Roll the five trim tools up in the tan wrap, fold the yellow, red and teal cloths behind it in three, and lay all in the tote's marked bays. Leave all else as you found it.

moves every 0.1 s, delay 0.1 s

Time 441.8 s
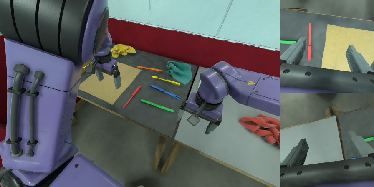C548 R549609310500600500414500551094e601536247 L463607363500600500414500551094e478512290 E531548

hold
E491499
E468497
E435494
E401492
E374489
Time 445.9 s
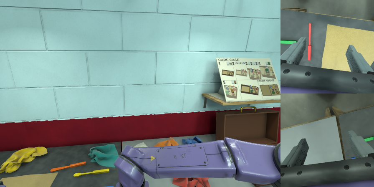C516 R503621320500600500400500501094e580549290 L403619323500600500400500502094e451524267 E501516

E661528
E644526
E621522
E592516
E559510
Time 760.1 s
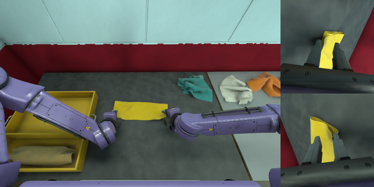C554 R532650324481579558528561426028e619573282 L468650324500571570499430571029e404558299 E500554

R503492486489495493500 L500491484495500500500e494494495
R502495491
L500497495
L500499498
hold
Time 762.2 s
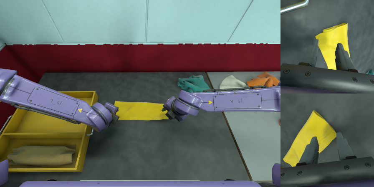C554 R534644324489595529573528437042e615560286 L467644322503588547547457577041e400543291 E500554

R501498506496486495500 L499498507493517507500
R501499506496486496500 L499499506494517506500
R500500506497487497503 L500500507494517505500
R500501506497487498500 L500501507494518504500
R500502506496486498500 L500502508493519503503
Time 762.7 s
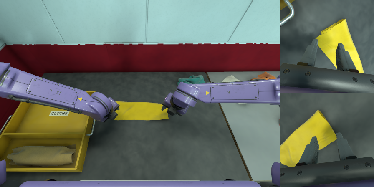C554 R534643326490597522585519452046e613557288 L467643325504593538568470567044e401540289 E500554

R500502506496485498500 L500502509492521503500e494506499
R500502507496485498500 L500502509492522503500
R500502507496485498500 L500503509492523503500
R500503507495485498503 L500503509492523503500
R500503506495485499500 L500503509491523503500
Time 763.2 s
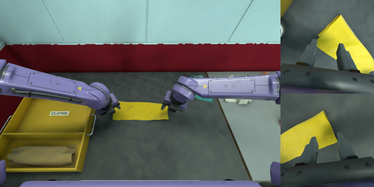C554 R534644329489598515594515468045e611557289 L467644328509596526585479548047e399541289 E500554

R500503506495485499500 L500503509491523502500
R500503506496486499500 L500503509492522502500
R500503506496487499500 L499503509492521502503
R500503505496488499500 L499502508493520502500
R500503504496489499500 L499503507493518502500
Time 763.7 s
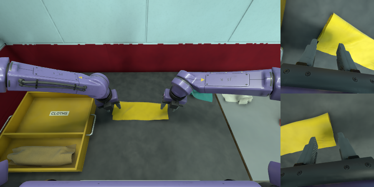C554 R534645331489599506598512487048e608557291 L467645332511599512596487523047e399545291 E500554

R500502504497491499500 L500502506494515501500
R500502503498492499500 L500502505495513501500
L500501504496509501500
R500501502499496500500 L500501502498507501500
hold
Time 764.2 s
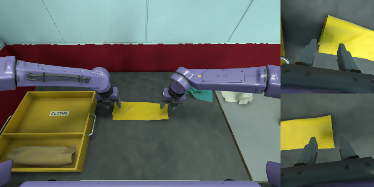C554 R534646333490600501599510499048e606557293 L467646334510599501599490504050e400549293 E500554

L500500500
hold
hold
R496506500500500500505 L502506502500500500504
R493513501500500500509 L505513504500500500507e505511507
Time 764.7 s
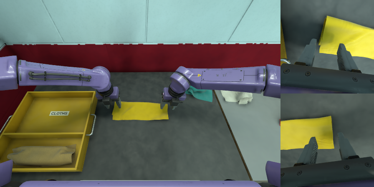C554 R534646333490599500599510500048e606557294 L466646334510600500600490500050e401549294 E500554

R490521502 L507521506
R489525503 L507525507
R492524503 L505524505
R495520501 L503520503
R498515500 L501515501
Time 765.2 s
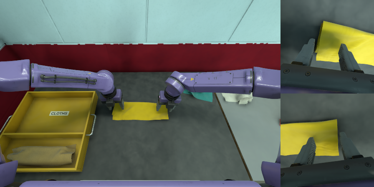C554 R531654334490600500600510500057e602560297 L469654336510600500600490500057e404554297 E500554

R499511500 L500511500
R500507500 L500507500
hold
hold
hold
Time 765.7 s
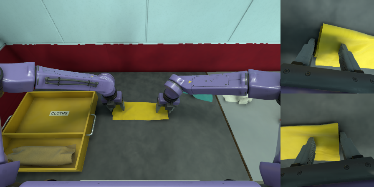C554 R531657334490599500599510500057e601563298 L469657337510600500600490500057e405556299 E500554

hold
R499500500500500500493 L501501500500500499494
R498500500500500501487 L502501500500500499488
R496500500 L504500500500500498500
R495500500500500502494 L506500500500500497493
R494500500500500503500 L507500500
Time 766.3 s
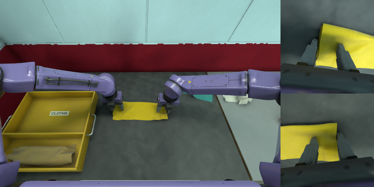C554 R530657334489599500599511500044e601563298 L469657337510599500599490500045e405556299 E500554

R493500500500500503493 L507500500500500496493
R494500500500500503500 L506500500
R495500500 L505500500
R497500500500500502500
L502501500500500499500
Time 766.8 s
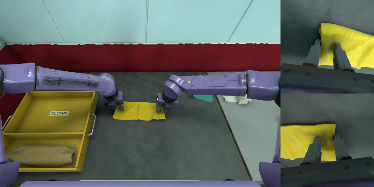C554 R528658334486599500599514500032e601564298 L472657337514599500599486500032e405557299 E500554

hold
hold
hold
R500500500500500498497 L501501500500500499497
R500501500500500497504 L502501500500500500494
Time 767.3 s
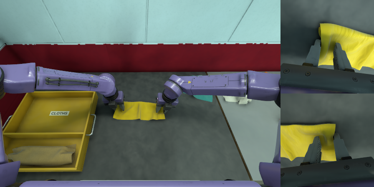C554 R528657334485599500599515500031e601564298 L472657337515599500599485500032e405557299 E500554

R500501501500500496500 L503501500
R500501501500500496494 L503501501500500500493
L503501501500500499500
R500501500500500498493 L503500501500500498493
L503500500
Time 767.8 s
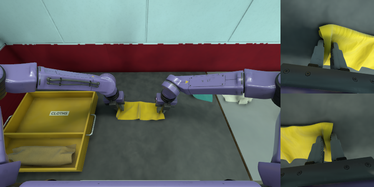C554 R528658334489599500599511500014e599563299 L473657337515599500599485501014e405557299 E500554

R500501500500500499495 L504501500500500497495
L504501500500500497500
R500501500500500500494 L504501500500500497494
R500501500500500500494 L503501500500500497494
R500502500500500500494 L502501500500500498494
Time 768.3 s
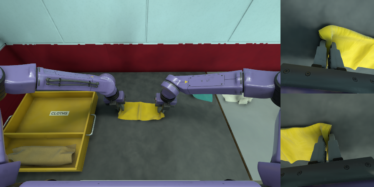C554 R528658334490600500600510500011e598563300 L474657337518598500598482500011e404558299 E500554

R500502500500500500494 L502501500500500499494
R500502500500500500494 L501501500500500500495
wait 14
R501500500 L500499500499500499500
R502497500500499501500 L499497500
R502492500500500502500 L497493500500500498500
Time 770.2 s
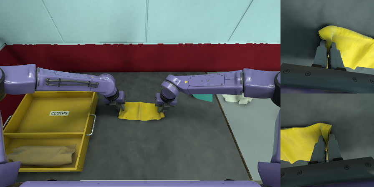C554 R528658334490600501600510500011e599563300 L475657337520598501598480501011e404558299 E500554

R503488500500500503500 L496488500500500497500
R503483499500500504500 L495484500500500496500
R502480499500500504500 L494480500500500496500
R499474500500500504500 L492475500500500497500
R495468501500500503500 L489469499500500497500e482492485
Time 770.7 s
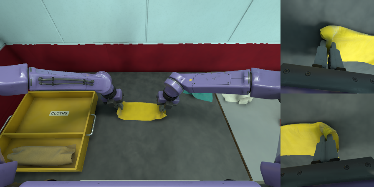C554 R529653334486599501599514500004e602562297 L473653337524597500597476501010e400557296 E500554

R491460501499500503500 L486461499500500497500e477491480
R487453501499500503500 L484454499500500497500
R485450501 L483450499500500497500
R484451501500500502500 L483452499
R486460501500499502500 L486459499499501498500
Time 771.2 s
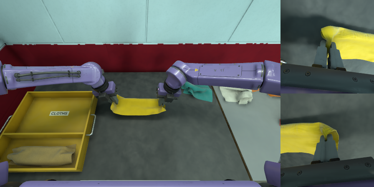C554 R525638334482598500598518500004e604556295 L468638336528596501596472501010e392553288 E500554

R489469500 L489469499
R494481500 L493481499
R497490500500500501500
hold
hold
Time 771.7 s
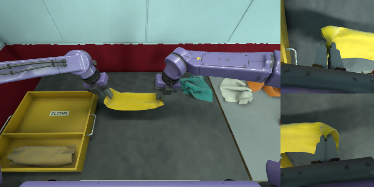C554 R521626335480598500598520501004e603551294 L464626336530596500596470500010e388550283 E500554

R500500500
hold
B500500501
B500500509
B500500524
R499500500 L499500500 B500500543
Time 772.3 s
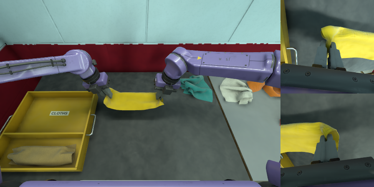C554 R521626335480598500598520501004e603551294 L464626336529596500596471500010e387550283 E500554

B500500557
R497500500 L497500500 B500500567
L498500499500499500500 B500500571
R499500500 B500500570
B500500564
